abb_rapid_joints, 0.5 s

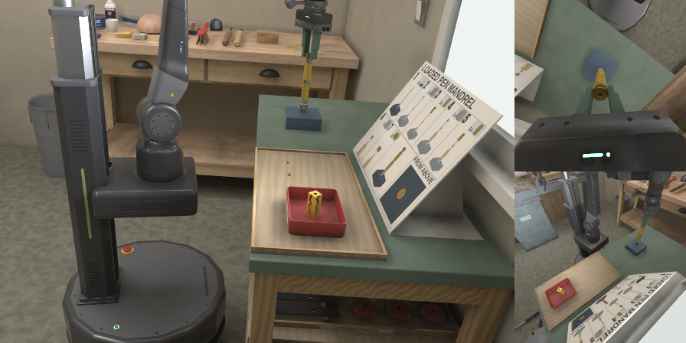R joints -12 17 66 0 97 165, 506 23 1064, 0 0 -100, -44 90 0, 27. Torso joints 289. Camera 110 -1314 1346, 17 88 -44, 98 -16 6
MoveAbsJ [-11.5,17.1,66.1,-0.2,97.0,165.1], vmax, fine, tool0;
g_MoveTo 26.9;
Set_torso [288.9];

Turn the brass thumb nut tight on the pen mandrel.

MoveAbsJ [-11.5,17.1,66.1,-0.1,97.1,168.1], vmax, fine, tool0;
g_MoveTo 41.9;
